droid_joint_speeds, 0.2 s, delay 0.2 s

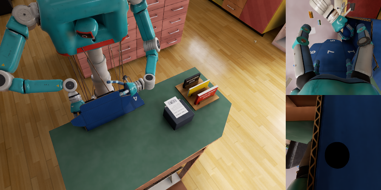R joints 46 48 -79 116 7 -74 46, 461 -202 24, 70 -1 -71, 50 73 48, 11, tips 0 -12 120, 13 0 120, 0 13 121, -12 0 120. L joints 21 15 -30 83 114 -55 -44, 417 -16 115, 4 -100 4, -71 -6 -71, 126, tips 0 74 123, 72 0 123, 0 -72 123, -68 0 125. Torso joints 560. Base. Camera 1003 -132 918, -53 26 -81, 43 90 1

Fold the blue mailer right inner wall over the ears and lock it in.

[0.00, 0.00, 0.00, 0.00, 0.00, 0.00, 0.00, 1.00, 0.000, 0.000, 0.000, 0.000, 0.000, 0.000, 0.000, 0.000, 0.000, 0.000, 0.000, 0.000, 0.00, 0.00, 0.00, 0.00, 0.00, 0.00, 0.00, 0.00, 0.000, 0.000, 0.000, 0.000, 0.000, 0.000, 0.000, 0.000, 0.000, -0.007, 0.000, -0.006, 0.000, 0.000, 0.000, 0.00]
